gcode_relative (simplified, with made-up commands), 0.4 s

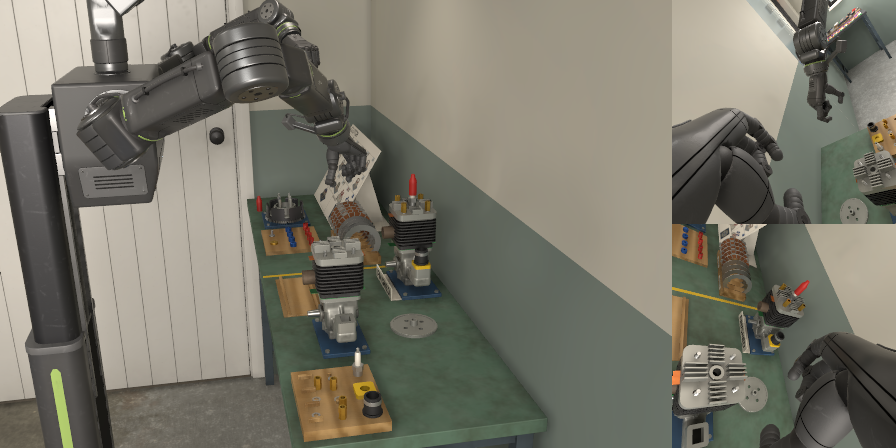R 479 -77 380, -4 -5 -100, 67 74 -6, 30, tips 13 9 92, 13 67 92, 5 36 62, -8 33 55, -18 33 50. L 450 229 546, 11 -29 -95, -35 88 -31, 18, tips 14 -18 90, 14 -60 91, 5 -36 62, -8 -34 55, -18 -32 50. Base. Camera 230 -1392 776, 17 93 -34, 98 -18 -2

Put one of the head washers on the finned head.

T1 G91 G1 X-3.7 Y-65.9 Z-66.2 A-2.4 B1.9 C3.9 S17.2
T1 M100 (thumb) -0.3 4.2 -0.6
T1 M100 (index) 0.0 -5.1 0.1
T2 G91 G1 X-0.3 Y0.2 Z0.1 A0.0 B0.0 C0.0 S18.3
